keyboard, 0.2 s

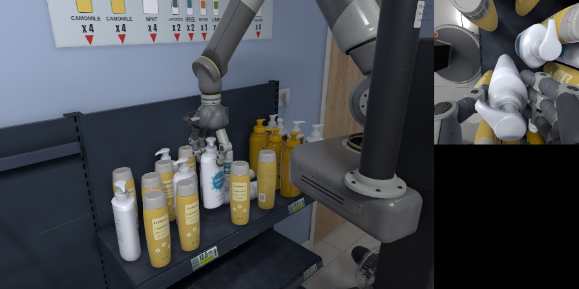R -25 364 915, 0 100 1, -62 -1 78, 51, tips 0 -36 175, 30 29 177, 0 39 178, -30 34 177. Base. Camera 601, -1 33 94, 100 3 0

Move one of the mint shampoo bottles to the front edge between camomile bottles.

> a2 f6 s33 e2 x15
